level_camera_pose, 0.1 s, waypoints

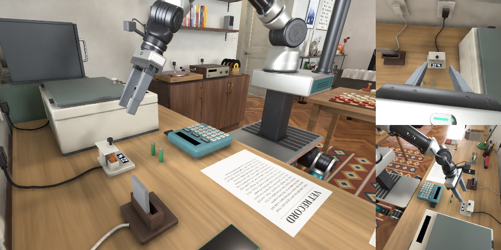R -172 179 560, -41 88 -26, -53 0 85, 70. Camera 358, 1 39 92, 100 -2 0
R457545390459588474447500585070

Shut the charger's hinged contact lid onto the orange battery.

R458544391459588475447500585070
